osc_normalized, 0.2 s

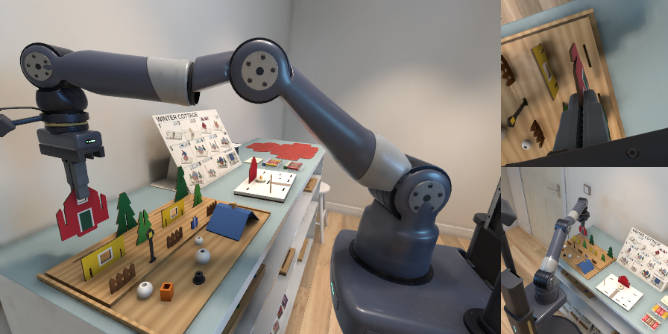R 676 192 158, 0 0 -100, 99 -13 0, 2. Base. Camera 244 523 356, 25 -92 -30, -96 -27 3

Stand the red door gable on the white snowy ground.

[-0.132, -0.160, 0.142, -0.001, 0.000, 0.007, 1.00, 0.000, 0.000, 0.000]
